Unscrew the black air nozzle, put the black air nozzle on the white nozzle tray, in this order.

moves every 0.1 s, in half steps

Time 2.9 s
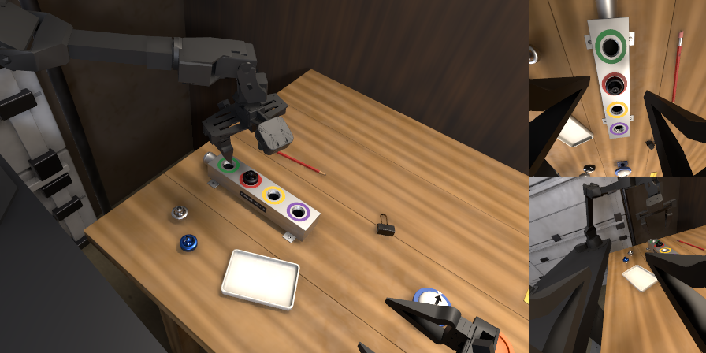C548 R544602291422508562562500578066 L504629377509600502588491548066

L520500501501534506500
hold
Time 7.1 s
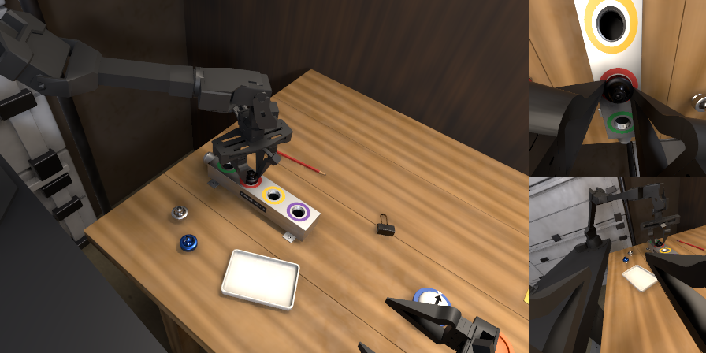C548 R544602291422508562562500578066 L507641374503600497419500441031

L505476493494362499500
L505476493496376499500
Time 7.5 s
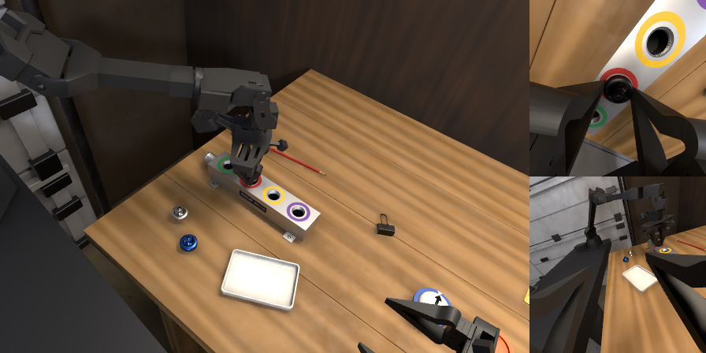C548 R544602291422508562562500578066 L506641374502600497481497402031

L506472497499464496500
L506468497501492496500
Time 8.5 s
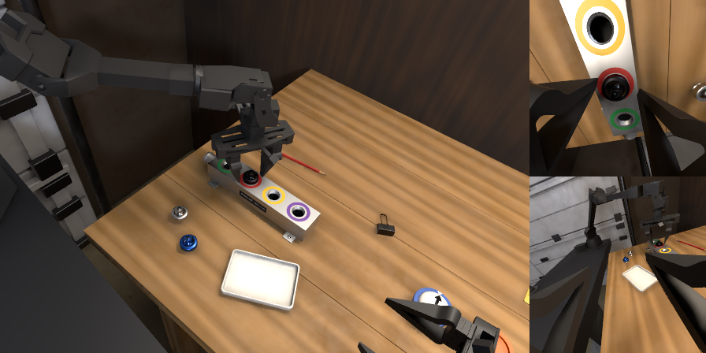C548 R544602291422508562562500578066 L506640374502600497404501471049

L508474499505642491500
L508476499505642491500
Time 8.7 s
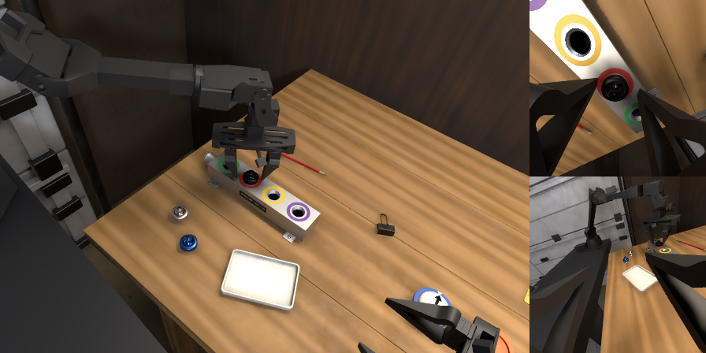C548 R544602291422508562562500578066 L506639374502600497401502512049

L510478499506642489500
L510478499504642488500
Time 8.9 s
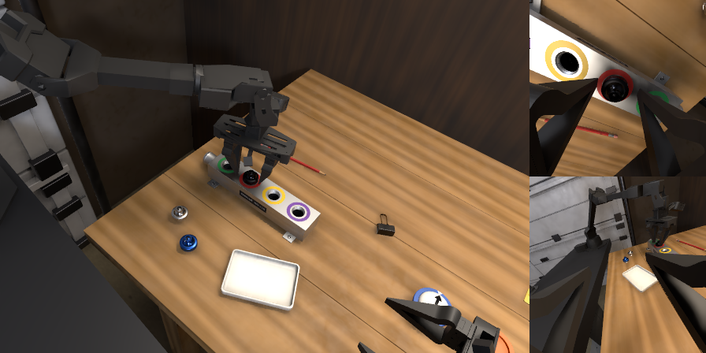C548 R544602291422508562562500578066 L506639374502600497414503552049

L510478499504642488500
L508478499505642491500
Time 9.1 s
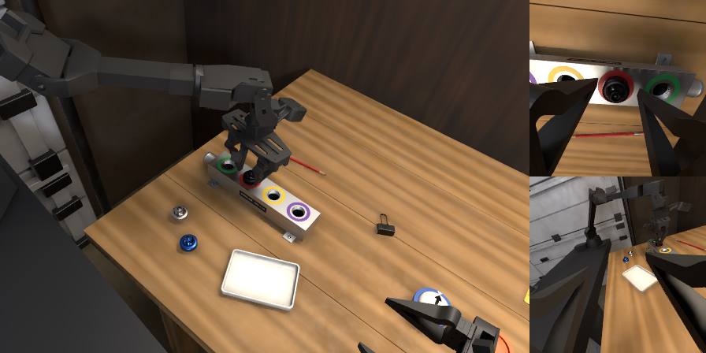C548 R544602291422508562562500578066 L506639374502600496443504582049

L508478499506642489500
L508476499506642489500
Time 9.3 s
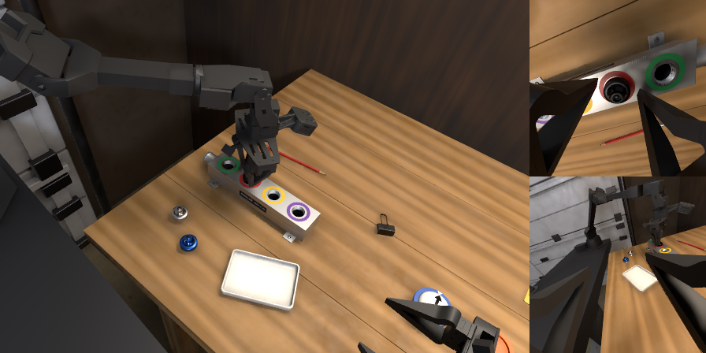C548 R544602291422508562562500578066 L506639374502600496481504598049

L508476499505642491500
L508478499505642491500
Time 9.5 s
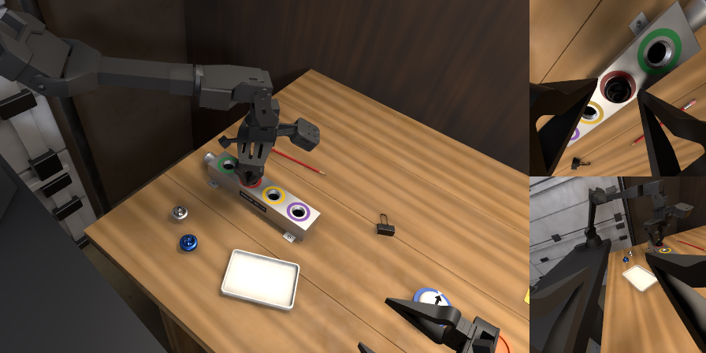C548 R544602291422508562562500578066 L507639374502600496523503597049

L508478499505642491500
L508478497505642491500
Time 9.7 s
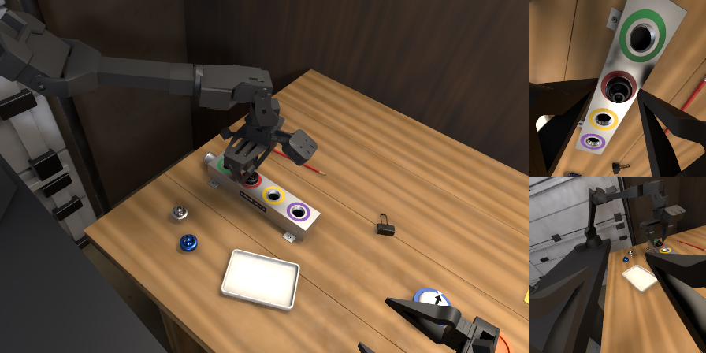C548 R544602291422508562562500578066 L506639374502600496561502580049

L508480497505640491500
L508480497505640491500
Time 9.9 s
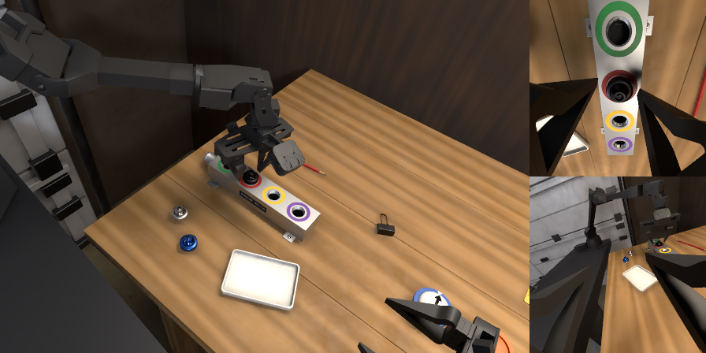C548 R544602291422508562562500578066 L506639374502600497588500548049

L508488499506642489500
L508496499506634489500
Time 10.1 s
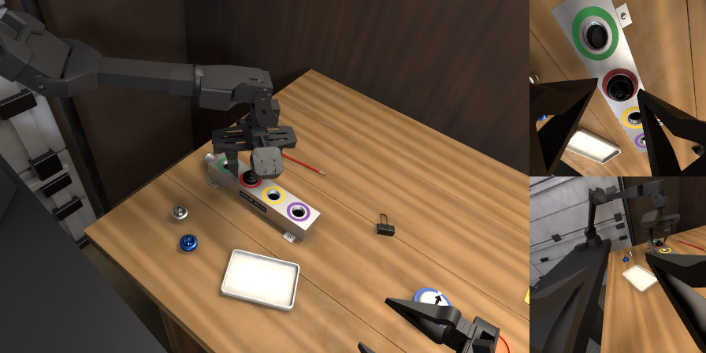C548 R544602291422508562562500578066 L507639373502600497600498509049

L506496499503596490500
hold
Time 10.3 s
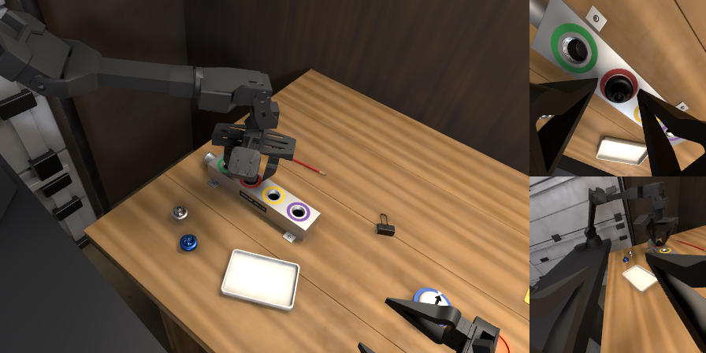C548 R544602291422508562562500578066 L507641374503600497596497474049

hold
hold
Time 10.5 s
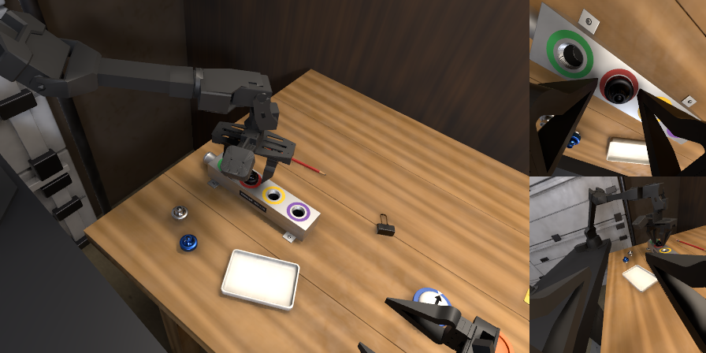C548 R544602291422508562562500578066 L507641373503600497595496468049

L506482499501502494476
hold
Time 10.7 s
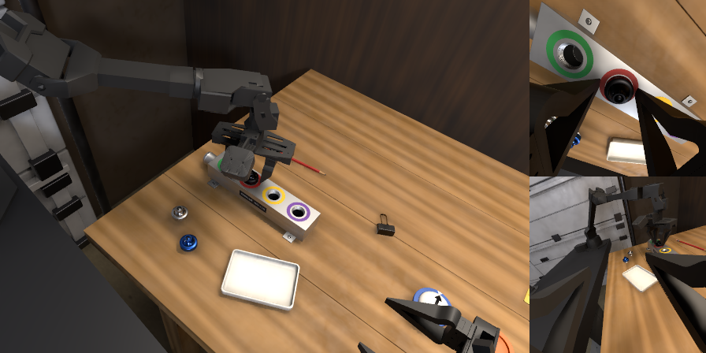C548 R544602291422508562562500578066 L507641373503600497595496468031

L504482501
hold
L504482501501498496500
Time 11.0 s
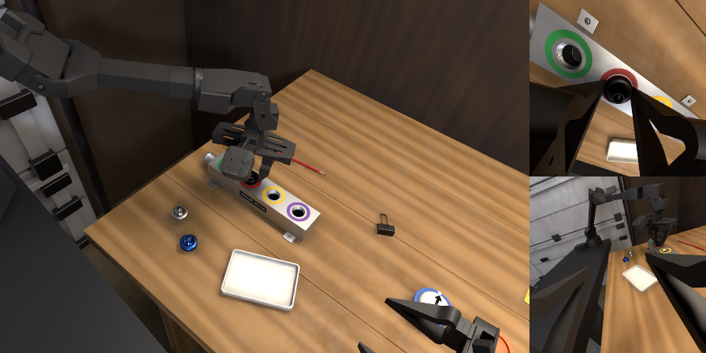C548 R544602291422508562562500578066 L507641373503600497594496467031

L504482501499482496490
L504480501498460498500
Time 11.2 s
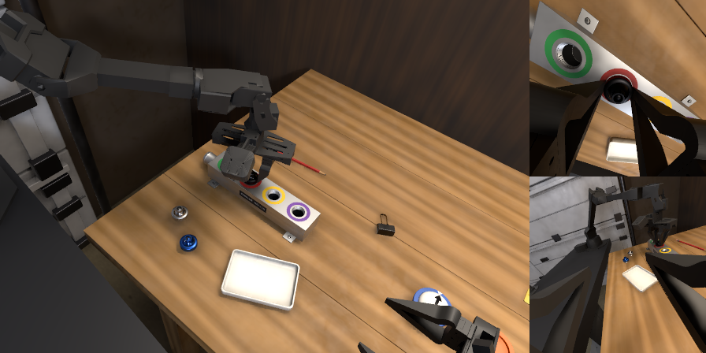C548 R544602291422508562562500578066 L507641373503600497595496469031

L504480501496424497500
L504480501496394499500
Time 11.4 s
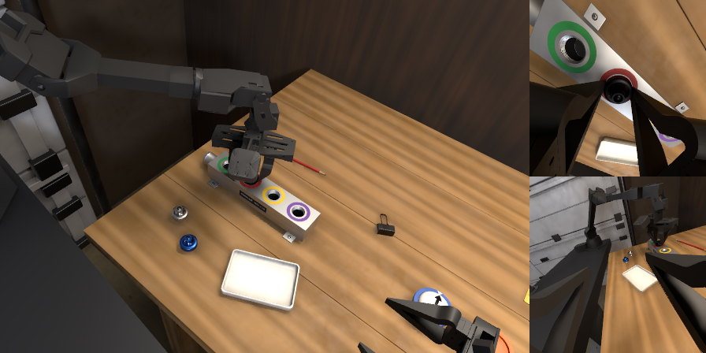C548 R544602291422508562562500578066 L507641373503600497599496486031

L504480501494370501500
L504480501494358501500
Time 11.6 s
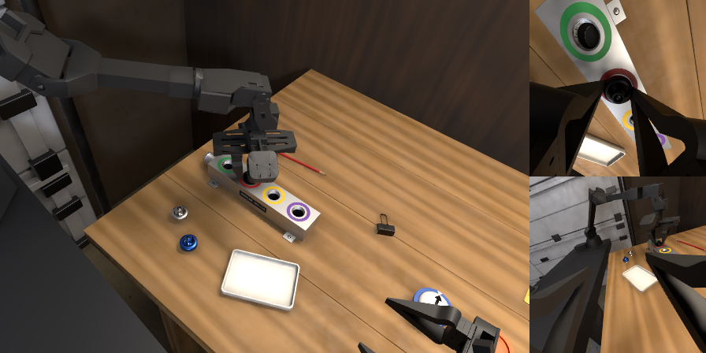C548 R544602291422508562562500578066 L507641373504600497597497522031

L502480500494352501500
L502480500494350503500
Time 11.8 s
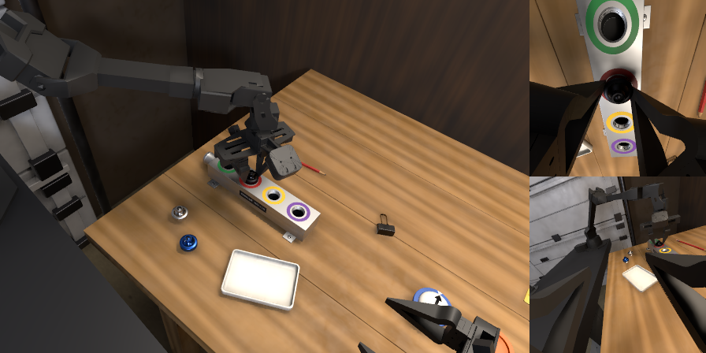C548 R544602291422508562562500578066 L507641373504600497580499561031

L500480500494348503500
L500480498494350503500
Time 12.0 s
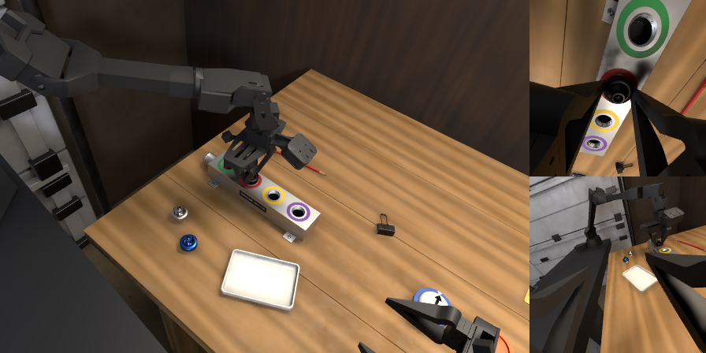C548 R544602291422508562562500578066 L508641374504600497545501589031

L500480498494350503500
L500478498492350503500
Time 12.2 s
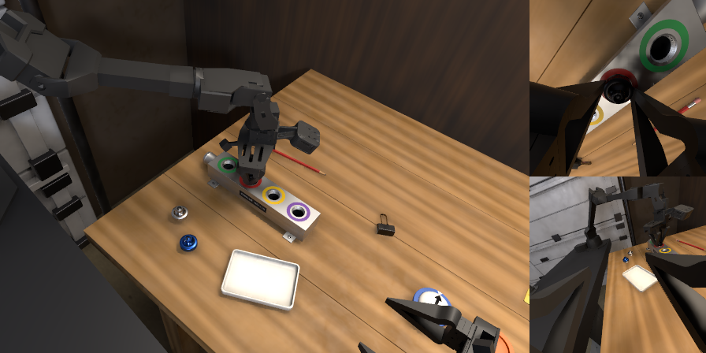C548 R544602291422508562562500578066 L508641374504600497503503600031

L499478496492350503500
L499478496492350503500
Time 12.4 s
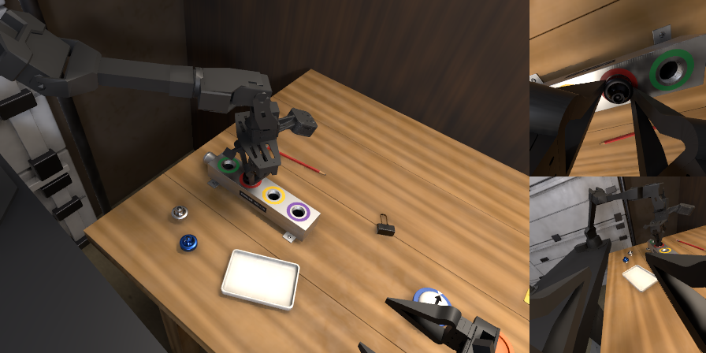C548 R544602291422508562562500578066 L508641374505600497459504591031

L499478494492350503500
L499478494492350503500
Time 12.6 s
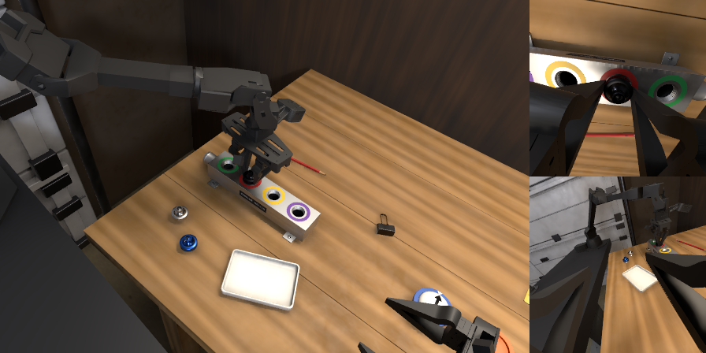C548 R544602291422508562562500578066 L507641374504600497424505565031

L501478492492350503500
L501476492492350503500
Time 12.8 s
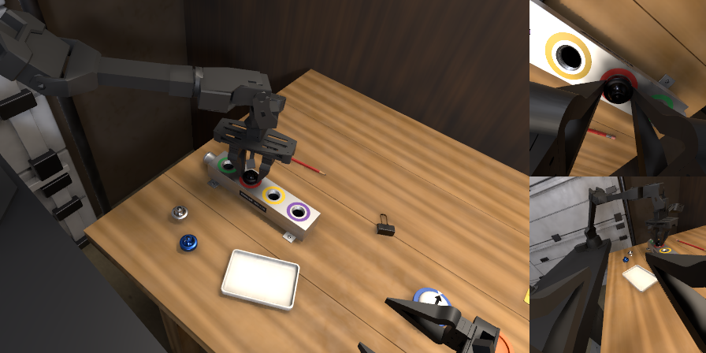C548 R544602291422508562562500578066 L507641374504600497403505525031

L503476490492352503500
L503476490492350503500
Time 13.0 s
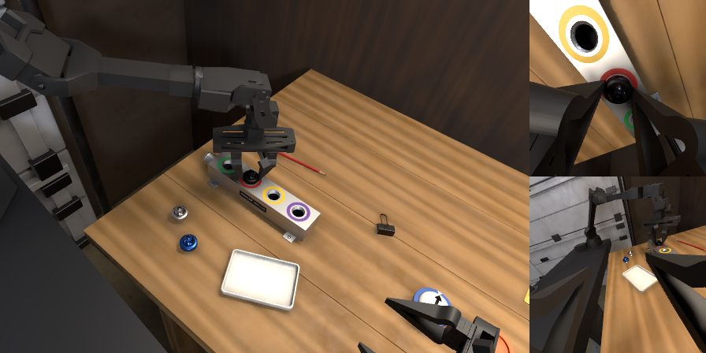C548 R544602291422508562562500578066 L507641374504600497402503481031

L505476491494352503500
L505478491494352501500
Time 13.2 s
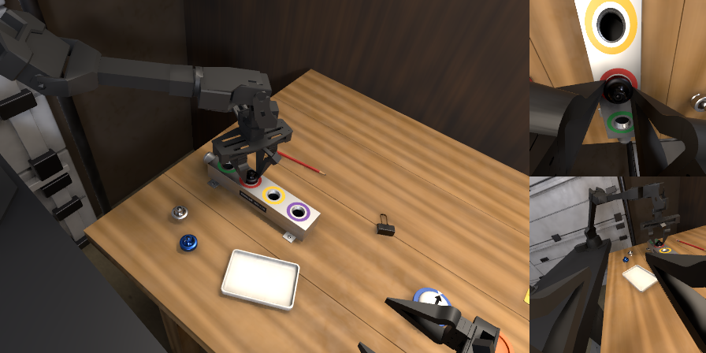C548 R544602291422508562562500578066 L507641374503600497419500441031

L507478491494362501500
L507478491494376499500
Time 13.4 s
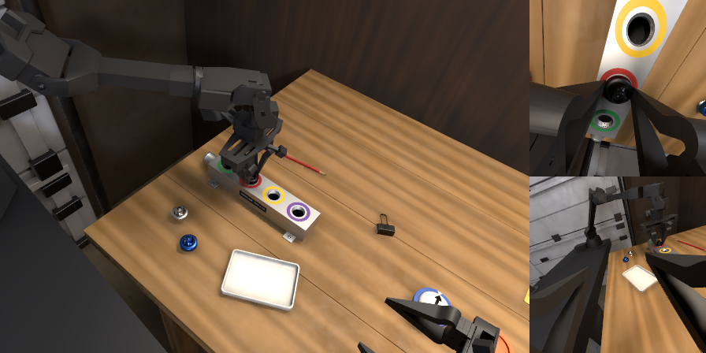C548 R544602291422508562562500578066 L507641374503600497452498413031

L507476493496406499500
L509476493496434497518
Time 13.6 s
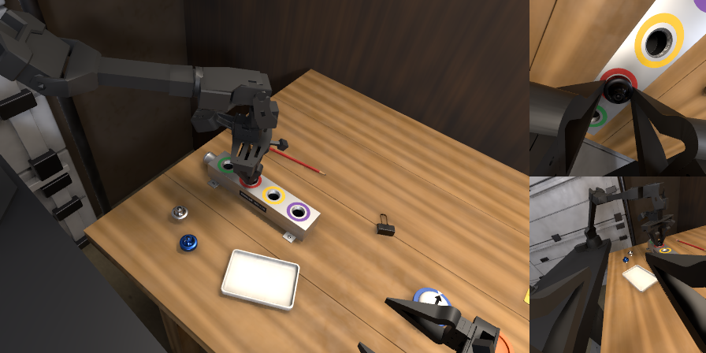C548 R544602291422508562562500578066 L507641374503600496482497402031

L509472493498464498500
L509470493501492496500
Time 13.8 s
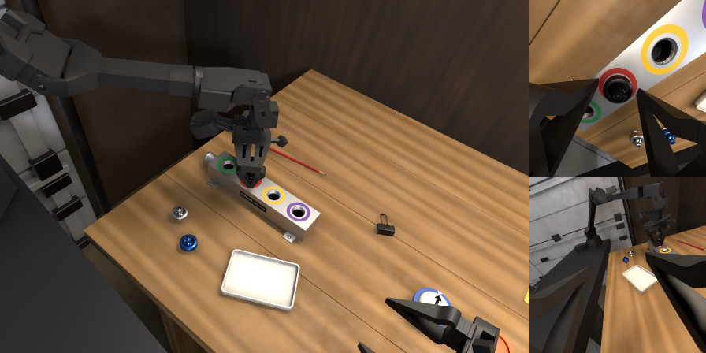C548 R544602291422508562562500578066 L507640374502600496495496400049

L509470495503542494500
L506472497503592492500
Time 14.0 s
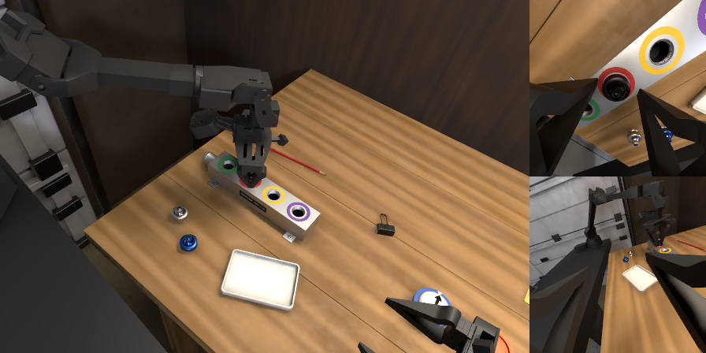C548 R544602291422508562562500578066 L507640373502600496491496400049

L508472499505628491500
L508474501505638491500
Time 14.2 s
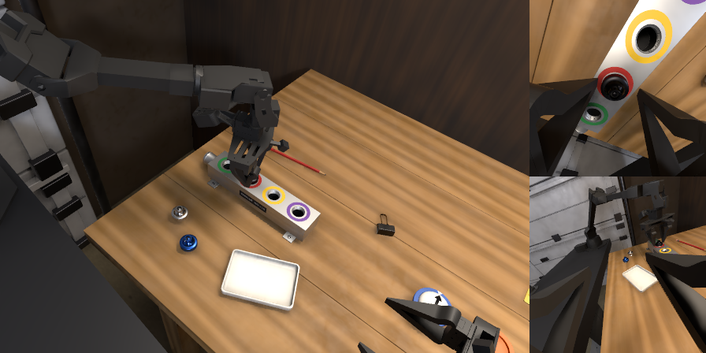C548 R544602291422508562562500578066 L507639373502600496457497410049

L508476501506640489500
L508478501506640489500
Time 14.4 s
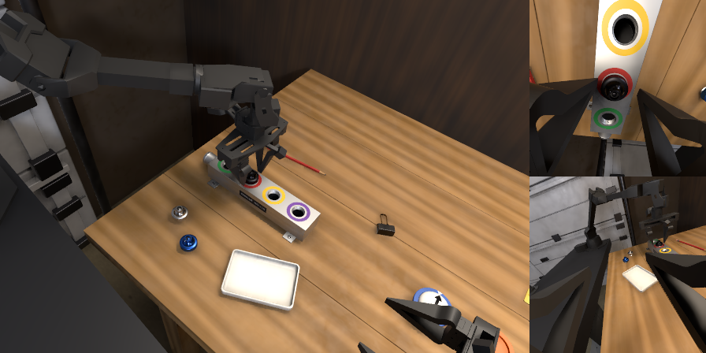C548 R544602291422508562562500578066 L507639373502600496424499435049

L508480501506640489500
L508480501506642489500
